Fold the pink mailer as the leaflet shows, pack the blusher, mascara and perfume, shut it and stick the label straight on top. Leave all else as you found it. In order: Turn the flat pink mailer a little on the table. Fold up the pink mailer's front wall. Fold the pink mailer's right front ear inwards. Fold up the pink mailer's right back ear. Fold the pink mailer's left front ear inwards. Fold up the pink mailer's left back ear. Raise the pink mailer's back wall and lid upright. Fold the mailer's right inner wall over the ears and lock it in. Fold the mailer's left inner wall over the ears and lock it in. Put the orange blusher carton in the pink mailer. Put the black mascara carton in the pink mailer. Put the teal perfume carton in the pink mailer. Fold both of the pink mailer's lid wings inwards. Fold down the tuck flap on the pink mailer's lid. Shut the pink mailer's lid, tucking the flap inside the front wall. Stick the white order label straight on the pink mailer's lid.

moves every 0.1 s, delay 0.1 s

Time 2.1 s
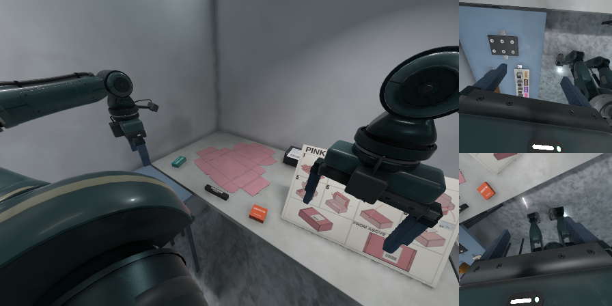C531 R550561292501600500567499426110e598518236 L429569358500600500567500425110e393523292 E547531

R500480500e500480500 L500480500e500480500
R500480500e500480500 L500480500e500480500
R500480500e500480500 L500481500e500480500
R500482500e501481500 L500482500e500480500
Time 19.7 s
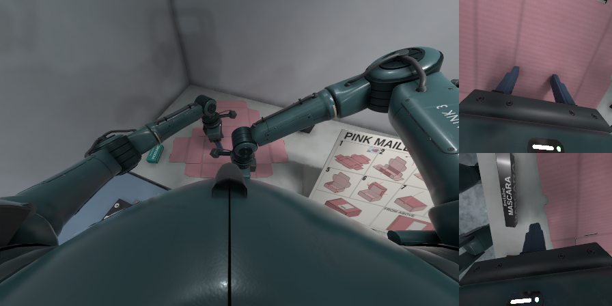C555 R510634309500600495502505600000e574539314 L493642360521598500498500400065e432579303 E500556

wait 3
R500501501
hold
hold
R500500501
hold
hold
R501501501
R502502500
R502505500499499500500
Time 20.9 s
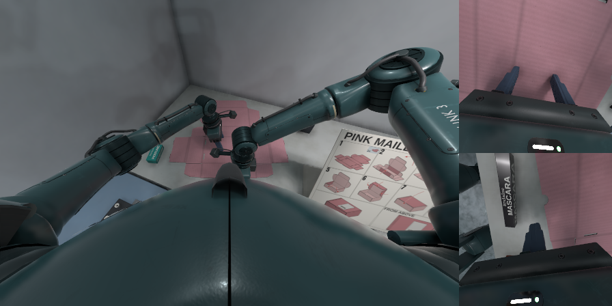C555 R510634309500600495502505600000e574540314 L493642360521598500499501400064e432579303 E500556

R502508500
R502513501
R501516502
R500517502
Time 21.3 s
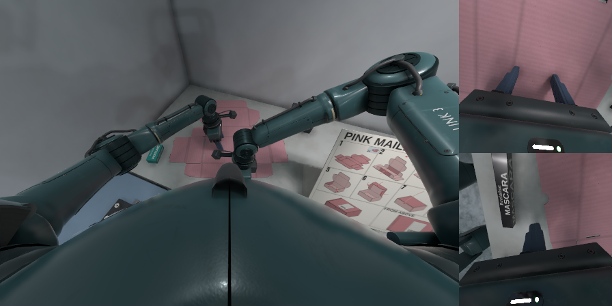C555 R511637309500600494501506600000e574542314 L493642360521598500499501400064e432579303 E500556

R500515502
R500511500
R500506501
R500504500e496498501 L500504500
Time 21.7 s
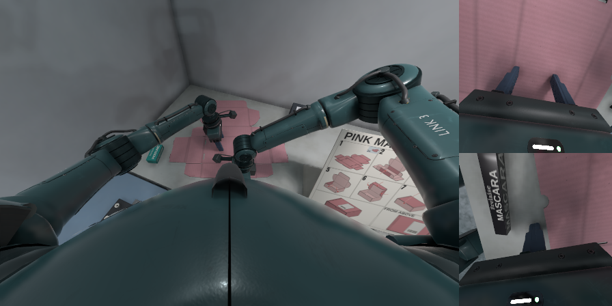C555 R511643309500600494501506600000e573546314 L493642360521598500499501400064e432579303 E500556

Re496498501
hold
hold
R500504501 L500508500
R500504502 L500512500
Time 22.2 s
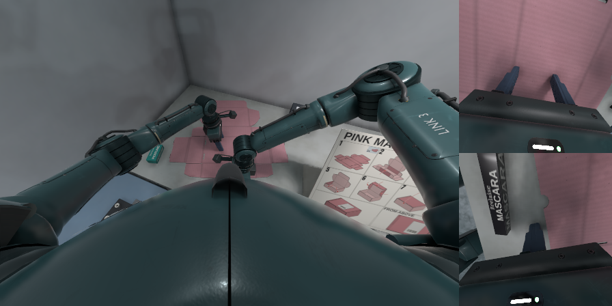C555 R511643310500600495501505600000e572545314 L493642360521598500499501400064e432579304 E500556

R500503505 L500515500
R501502509 L500518500
R501501513
R501500514
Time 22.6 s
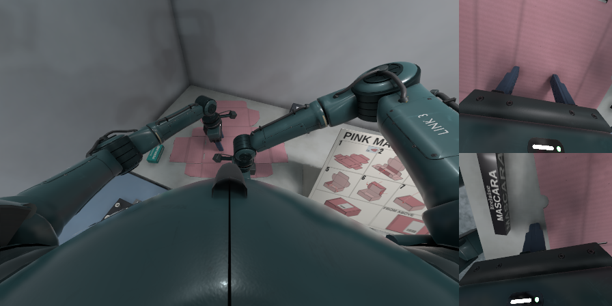C555 R511643311500600494501506600000e573545315 L493642361521598500498501400064e433579304 E500556

R500499510
R500497506
R500493506
R500490507
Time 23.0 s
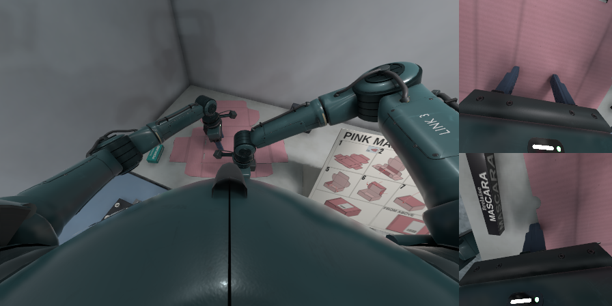C555 R511643314500600494501506600000e573545315 L493642361521598501499501400065e433579304 E500556

R499487509
R499486510
R498484512
R498482515
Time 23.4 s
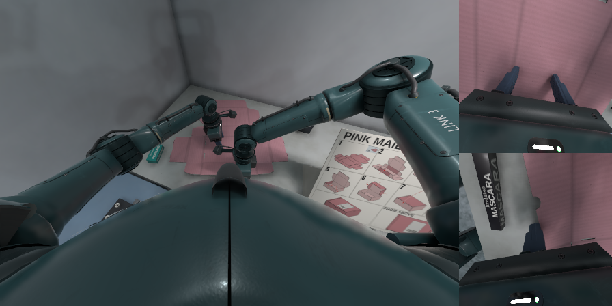C555 R511638315501600493501507600000e574542315 L493642361521598501499501400065e433579304 E500556

R498481519503500501500
R498481522504500501500
R498485526508500501500
R499490528512500501500 L499518497
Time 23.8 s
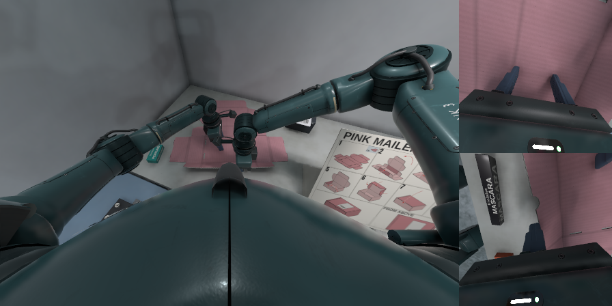C555 R512631320501600495501505600000e576538315 L493642361521598501499501400065e433579304 E500556

R499496530514500501500e496490501
R499501530515500500500e494492501 Le501503498
R499508529516500500500e494498501
R499515526515499500500 Le500508498
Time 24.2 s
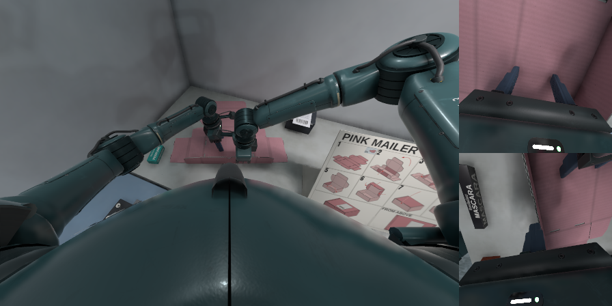C555 R511628330501599513501487599000e575534315 L493643361521598501499501400065e433579305 E500556

R500517526515500500500
R501518522514500500500
R501519515511500500500e498520500
R501516509508500500500e502521499
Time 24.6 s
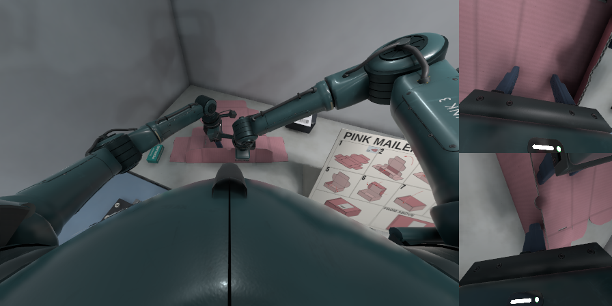C555 R511633340500594535501465594000e571536315 L493642361521598501499501400065e433579305 E500556

R501506501502500500500e507514498
R501497492496500500500
R501488481491500500500
R500480472488500500530
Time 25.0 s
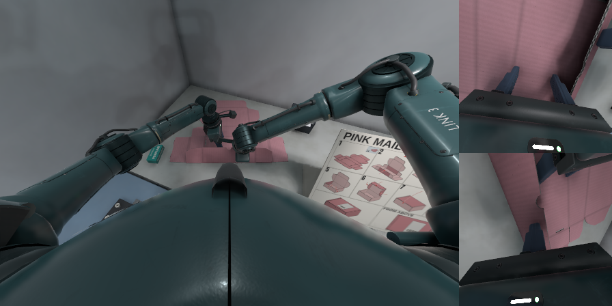C555 R511634340500592540501460592000e574541315 L493642361521598501499501400065e433579304 E500556

R502478473489500500500
R505481477491500500540
R511486479491500500540
R516491480489500500540
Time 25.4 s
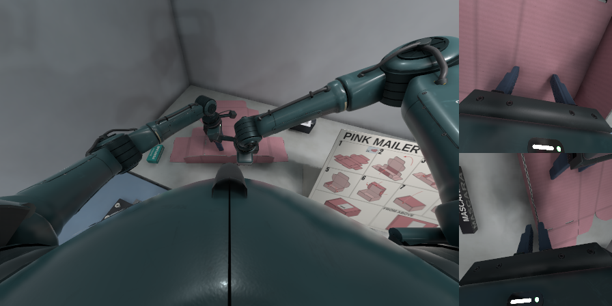C555 R512625329500596526501474596016e578535314 L493642361521598501499501400065e433579304 E500556

R519496479487500500540e520493493
R518499477486500500540e519495493
R516500479487500500537e517499493
R512501485489500500500e512501495
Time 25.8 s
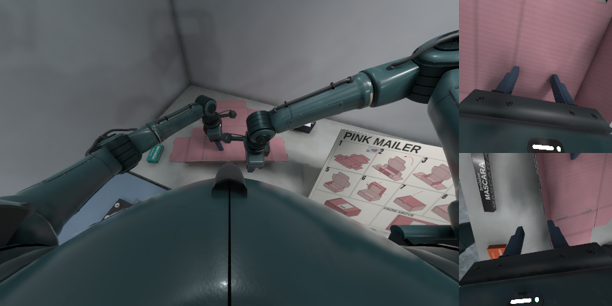C555 R520622319500600510501490600052e586532311 L493642361521598501499501400065e433579305 E500556

R507501492e508500497
Re503500499
hold
hold
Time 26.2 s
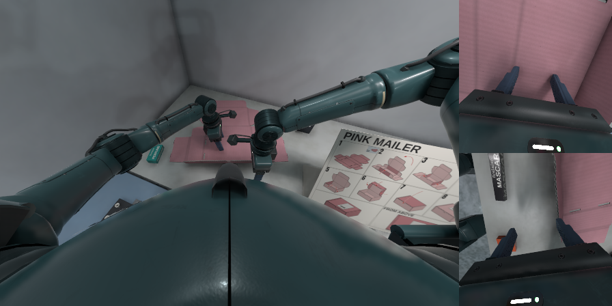C555 R523622314500600500500500600080e590532309 L493642361521598501499501400065e433579305 E500556

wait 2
R500502503
hold
R500502503
hold
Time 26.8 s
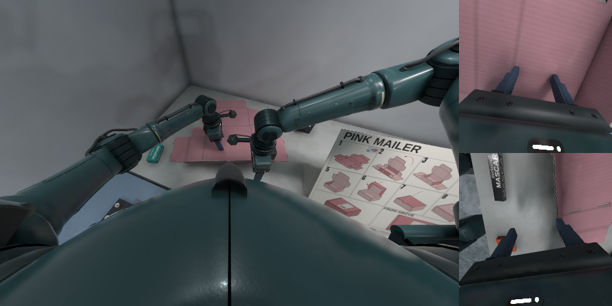C555 R523622314500600500501500600080e590532309 L493642361521598501499501400065e433579304 E500556

hold
hold
R507502496
R516504491499501500500
R522510488
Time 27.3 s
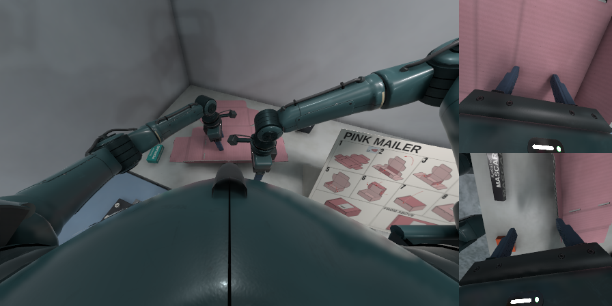C555 R524622314500600500500500600080e591532309 L493642361521598501499501400065e433579304 E500556

R523516489
R522522493
R521525500
R521520509e517515489
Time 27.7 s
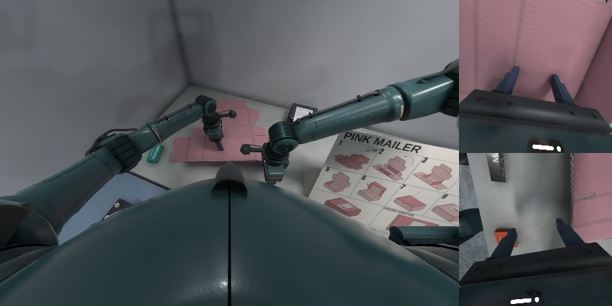C555 R533628309500600500501500600080e598535305 L493642361521598501499501400065e433579304 E500556

R520512518
R514505524
R505502529
R499501530
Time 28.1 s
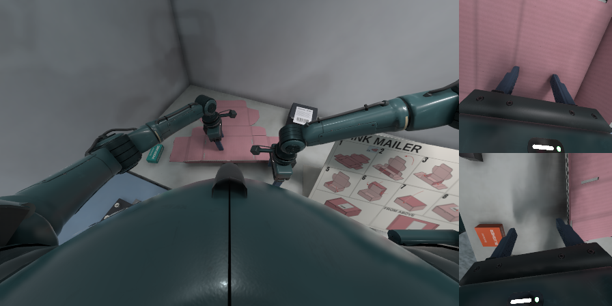C555 R541634314500600500501500600080e603539301 L493642361521598501499501400065e432579305 E500556

R496501530
R492501528
R487501526
R482501522
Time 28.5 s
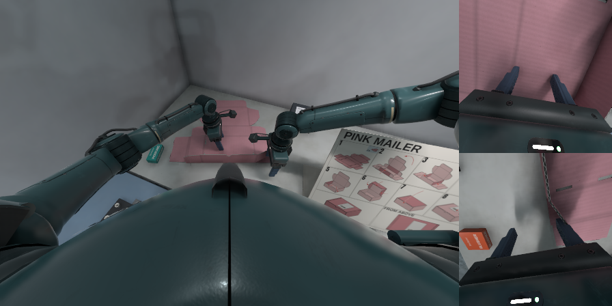C555 R540634326500600499501501600080e600539304 L493642361521598501499501400065e432579305 E500556

R478501518e480500511
R475501511e478501511
R473501504501500501460e478502510
R476501498500500501460
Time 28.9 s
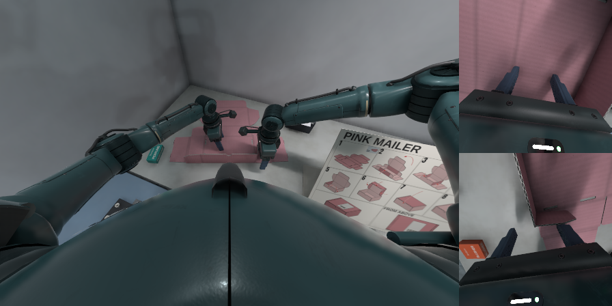C555 R531634333500600499501501600080e591541309 L493642361521598501499501400065e433579304 E500556

R480502495500500500460
R487502497500500500460
R493502499500499500460
R496501501499499500465
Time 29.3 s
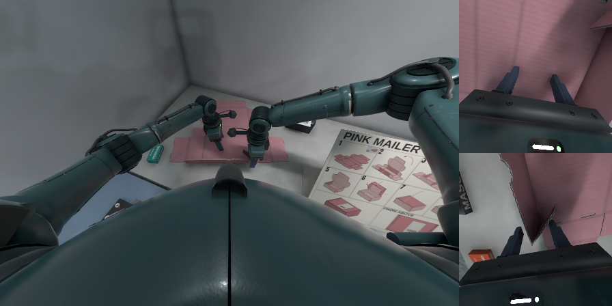C555 R523634331500600500502500600048e585542311 L493642361521598501499501400065e433579304 E500556

R497502501499500500500
R498502503
hold
hold
